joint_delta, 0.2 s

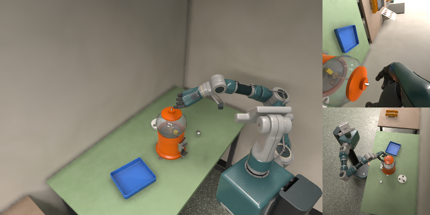R joints 106 57 -80 114 96 -51 -49, 551 -74 1197, 75 6 -66, -8 100 -1, 37, tips 15 11 124, 15 82 126, 6 44 74, -10 40 66, -21 39 59. Torso joints 682. Base. Camera -162 555 1910, 64 -46 -61, -59 -81 -1

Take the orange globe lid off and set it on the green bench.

R490493503523469539496499t500500500i500500500m500500500r500500500l500500500 B500500500
